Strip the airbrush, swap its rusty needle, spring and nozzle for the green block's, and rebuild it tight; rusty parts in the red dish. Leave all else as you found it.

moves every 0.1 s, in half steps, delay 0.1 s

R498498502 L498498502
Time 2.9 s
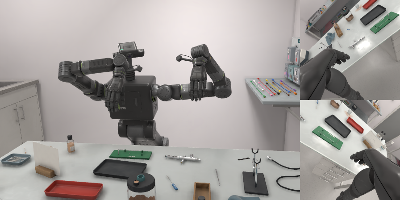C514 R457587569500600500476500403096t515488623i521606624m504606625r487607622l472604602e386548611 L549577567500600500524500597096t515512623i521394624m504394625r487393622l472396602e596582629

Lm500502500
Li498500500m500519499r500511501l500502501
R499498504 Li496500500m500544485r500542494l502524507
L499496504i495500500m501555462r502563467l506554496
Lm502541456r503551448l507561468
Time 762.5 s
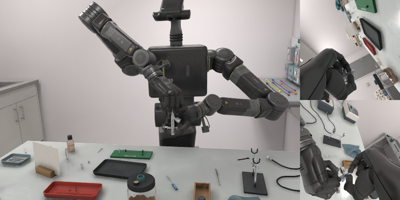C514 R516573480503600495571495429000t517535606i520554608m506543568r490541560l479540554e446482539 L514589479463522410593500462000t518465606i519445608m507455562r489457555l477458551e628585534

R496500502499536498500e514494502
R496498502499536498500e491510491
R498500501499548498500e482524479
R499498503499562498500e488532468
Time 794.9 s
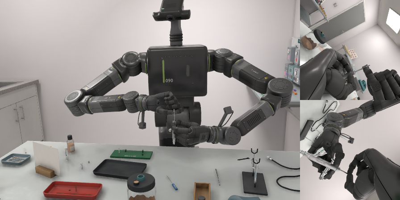C514 R518571481532500405594490531000t517538606i520551608m506544565r490542558l478541552e411578554 L515583483412476540541500591000t518465606i519445608m507455562r489457555l477458551e628567522

hold
R503498503
hold
hold
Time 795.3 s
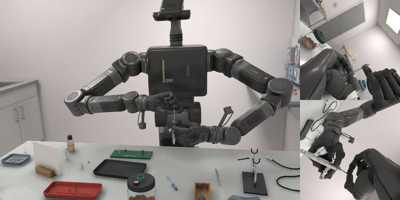C514 R519571481532500405594490531000t517538606i520551608m506544565r490542558l478541552e411578554 L515583483412476540541500591000t518465606i519445608m507455562r489457555l477458551e628567522

hold
hold
R501496502
R501494502
R502492504
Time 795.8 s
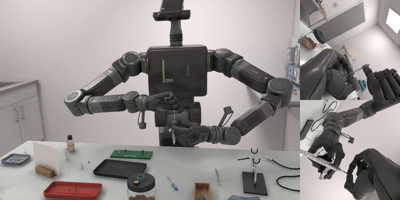C514 R519571481532500405594490531000t517538606i520551608m506544565r490542558l478541552e411578554 L515583483412476540541500591000t518465606i519445608m507455562r489457555l477458551e628567522

R502492504
hold
R501496502
hold
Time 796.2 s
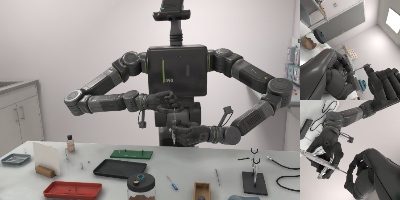C514 R519570481532500405594490531000t518538606i520551608m506544565r490542558l478541552e411577554 L515583483412476540541500591000t518465606i519445608m507455562r489457555l477458551e628567522

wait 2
R499498503503500501500t502504498r500501500
R499498503503500503500
R501496502506500504500
R503498501508500508500
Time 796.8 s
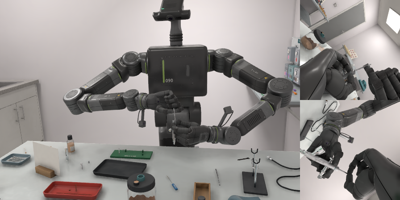C514 R518570481532502405595491531000t518538606i520551608m506544565r490542558l478541552e411575553 L515583483412476540541500591000t518465606i519445608m507455562r489457555l477458551e628567522

R503498501508500508500
R501500502508502508500
R500502504507502506500
R500502504506500504500
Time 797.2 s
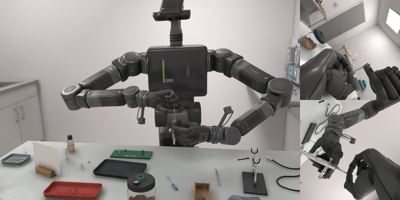C514 R519571481530509405595494530000t518538606i520551608m506544565r490542558l478541552e410569550 L515583483412476540541500591000t518465606i519445608m507455562r489457555l477458551e628567522

hold
hold
hold
R501498502
hold
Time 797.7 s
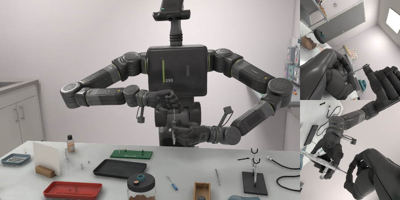C514 R518571481531511405595494530000t519538606i520551608m506544565r490542558l478541552e409567549 L515583483412476540541500591000t518465606i519445608m507455562r489457555l477458551e628567522

hold
R501500502
R502502504
R502506504
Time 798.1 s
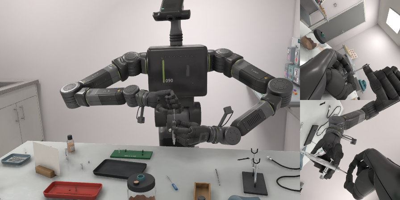C514 R518572481531511405595494530000t518538606i520551608m506544565r490542558l478541552e409567549 L515583483412476540541500591000t518465606i519445608m507455562r489457555l477458551e628567522

R502508504
R501508502
R501504502
hold
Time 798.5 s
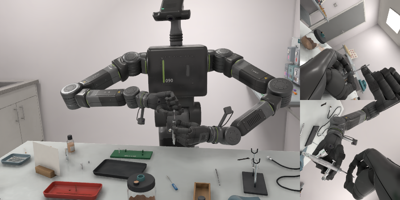C514 R519573481531511405595494530000t519538607i520551608m506544565r490542558l478541552e409568549 L515583483412476540541500591000t518465606i519445608m507455562r489457555l477458551e628567522

hold
R499502503
R499504503
R499504503
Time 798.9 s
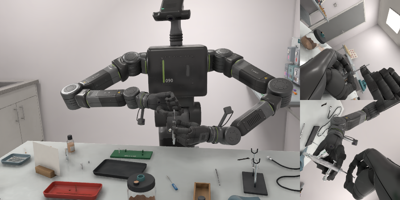C514 R519574481531511406595494530000t519538607i520551608m506544565r490542558l478541552e409569549 L515583483412476540541500591000t518465606i519445608m507455562r489457555l477458551e628567522

R502504504
hold
R501500502
hold
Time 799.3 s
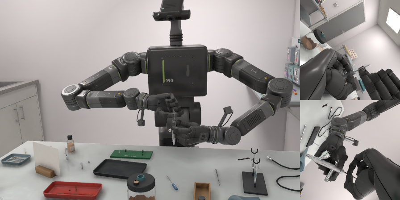C514 R519575481531511405595494530000t519538607i520551608m506544565r490542558l478541552e410569550 L515583483412476540541500591000t518465606i519445608m507455562r489457555l477458551e628567522

hold
hold
hold
R501500502
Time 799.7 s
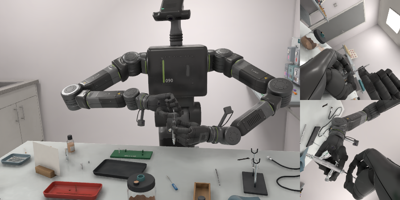C514 R518575481531511405595494530000t519538607i520551608m506544565r490542558l478541552e410569550 L515583483412476540541500591000t518465606i519445608m507455562r489457555l477458551e628567522

hold
hold
hold
R500500504
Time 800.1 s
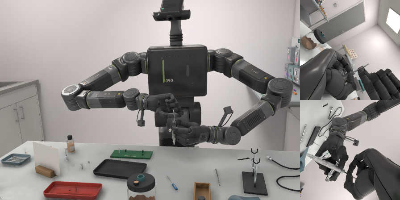C514 R518575481531511405595494530000t519538607i520551608m506544565r490542558l478541552e410570550 L515583483412476540541500591000t518465606i519445608m507455562r489457555l477458551e628567522

hold
hold
hold
R501500502
